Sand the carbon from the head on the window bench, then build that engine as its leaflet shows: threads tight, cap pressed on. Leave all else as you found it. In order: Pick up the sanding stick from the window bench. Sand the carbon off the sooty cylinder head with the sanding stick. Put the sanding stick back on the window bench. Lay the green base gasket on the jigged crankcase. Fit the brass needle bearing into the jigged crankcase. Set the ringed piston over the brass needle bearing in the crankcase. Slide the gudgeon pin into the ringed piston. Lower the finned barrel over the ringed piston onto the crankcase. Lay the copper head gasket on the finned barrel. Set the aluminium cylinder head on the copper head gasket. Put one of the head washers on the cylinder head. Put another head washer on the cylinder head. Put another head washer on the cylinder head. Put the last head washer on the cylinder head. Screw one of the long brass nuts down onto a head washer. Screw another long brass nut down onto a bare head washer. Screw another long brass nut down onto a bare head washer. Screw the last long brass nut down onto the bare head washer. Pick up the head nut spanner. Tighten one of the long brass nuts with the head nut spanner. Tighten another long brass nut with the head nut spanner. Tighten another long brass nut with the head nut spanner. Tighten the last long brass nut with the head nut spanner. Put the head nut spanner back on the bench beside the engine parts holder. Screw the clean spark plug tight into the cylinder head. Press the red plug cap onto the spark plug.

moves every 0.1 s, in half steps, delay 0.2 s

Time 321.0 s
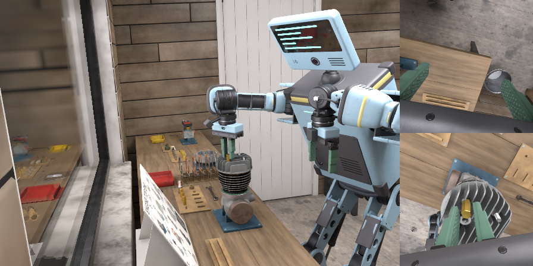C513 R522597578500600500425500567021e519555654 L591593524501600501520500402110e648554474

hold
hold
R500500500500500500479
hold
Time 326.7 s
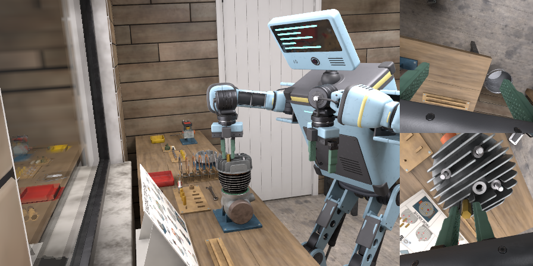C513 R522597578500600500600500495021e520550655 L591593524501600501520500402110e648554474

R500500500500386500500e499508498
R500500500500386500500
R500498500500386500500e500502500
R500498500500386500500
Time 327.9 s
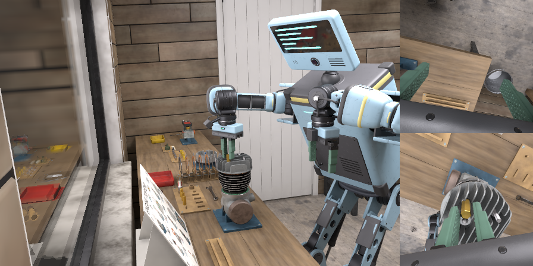C513 R522597578500600500425500567021e519555654 L591593524501600501520500402110e648554474

R498500501500500500479
hold
R500500500
hold
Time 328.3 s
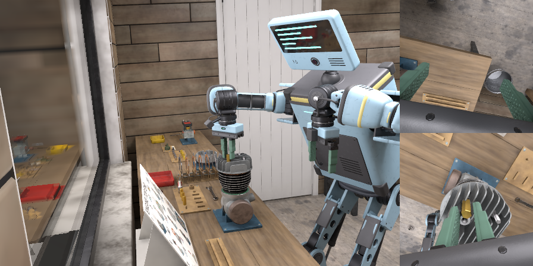C513 R522597578499600500424500565017e519555654 L591593524501600501520500402110e648554474

R500500500500526500500
R500500500500572500500
R500500500500604500500e501492504
R500500500500614500500
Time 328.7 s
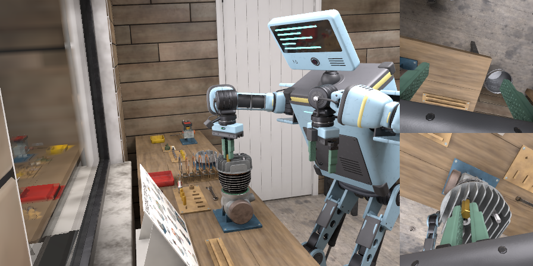C513 R522597578499600500430500571012e519555654 L591593524501600501520500402110e648554474

R500500500500616500500
R500500500500614500500e501490504
R500500500500614500500
R500500500500614500500
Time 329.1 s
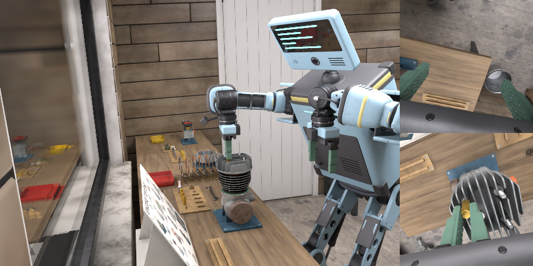C513 R522597578500600500505500600012e520554654 L591593524501600501520500402110e648554474

R500500500500614500500e501490502
R498500501500616500500
R498500501500616500500
R498500501500614500500e501490502
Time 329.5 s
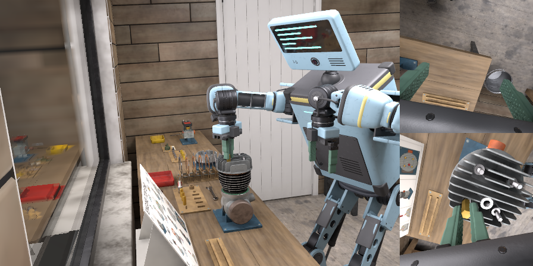C513 R522597578500600500579500561012e520552654 L591593524501600501520500402110e648554474

R498500501500614500500
R500500500500616500500e502484503
R500500500500614500500
R500500500500614500500
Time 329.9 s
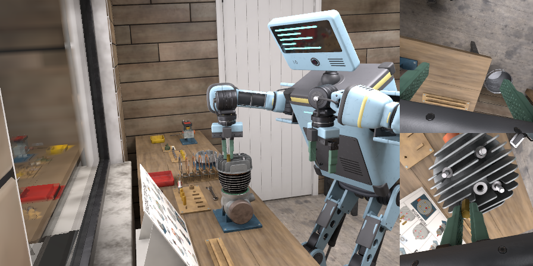C513 R521597578500600500598500478012e520550654 L591593524501600501520500402110e648554474

R501500502500614500500e501490502
R501500502500616500500
R501500502500616500500e504486502
R501500502500614500500
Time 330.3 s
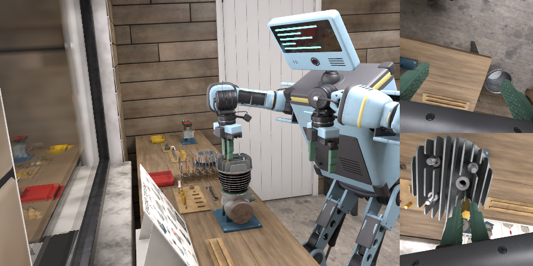C513 R521597578500600500546500411012e520547655 L591593524501600501520500402110e648554474

R500500500500614500500e503488500
R500500500500614500500
R500500500500616500500e504484502
R500500500500616500500
